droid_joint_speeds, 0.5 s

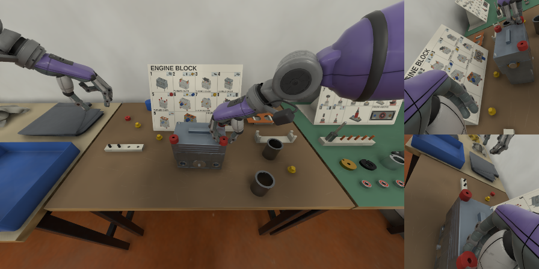R joints 158 43 -132 120 110 -29 -3, 455 -64 976, 1 -1 -100, 42 91 0, 18, tips 13 29 124, 23 62 125, 6 61 124, -10 42 57. L joints 127 67 -84 83 117 -77 -44, 537 321 1042, -1 0 -100, -50 86 0, 38, tips 15 -21 124, 23 -73 126, 7 -74 125, -10 -40 66. Torso joints 383. Base. Head 0 45. Camera 182 -1 1265, 71 0 -71, 0 -100 0

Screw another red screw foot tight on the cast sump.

[-0.12, -0.03, 0.26, 0.31, -1.39, -0.65, 2.35, 0.97, 0.001, -0.006, 0.002, 0.000, 0.003, 0.000, -0.001, 0.002, 0.000, 0.000, 0.002, -0.002, 0.00, 0.00, 0.00, 0.00, 0.00, 0.00, 0.00, 0.61, 0.000, 0.000, 0.000, 0.000, 0.000, 0.000, 0.000, 0.000, 0.000, 0.000, 0.000, 0.000, 0.001, 0.000, 0.000, 0.000, 0.00, 0.00]
